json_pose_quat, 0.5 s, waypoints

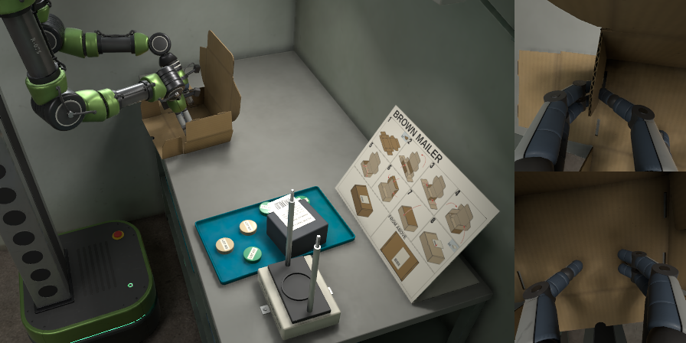R 459 -7 822, 25 -3 -97, 2 -100 4, 50, tips 0 -34 146, 12 33 147, -12 33 146. L 504 129 829, 29 19 -94, 12 -98 -16, 0, tips 0 4 143, 12 -9 145, -12 -10 147. Base. Camera 175 -1364 1814, 28 70 -66, 93 -37 0
{"right": {"position": [0.459, -0.007, 0.822], "rotation": [0.016, 0.992, 0.013, 0.124], "gripper": 0.050, "thumb": [0.000, -0.034, 0.146], "index": [0.012, 0.033, 0.147], "middle": [-0.012, 0.033, 0.146]}, "left": {"position": [0.504, 0.129, 0.829], "rotation": [0.088, -0.984, -0.045, -0.150], "gripper": 0.000, "thumb": [0.000, 0.004, 0.143], "index": [0.012, -0.009, 0.145], "middle": [-0.012, -0.010, 0.147]}, "base": [0.000, 0.000, 0.000]}

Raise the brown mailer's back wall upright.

{"right": {"position": [0.455, -0.009, 0.802], "rotation": [0.009, 0.992, 0.013, 0.121], "gripper": 0.049, "thumb": [0.000, -0.035, 0.146], "middle": [-0.012, 0.028, 0.149]}, "left": {"position": [0.496, 0.130, 0.804], "rotation": [0.094, -0.983, -0.045, -0.151], "thumb": [0.000, -0.018, 0.129], "index": [0.012, 0.014, 0.135], "middle": [-0.012, 0.012, 0.135]}}
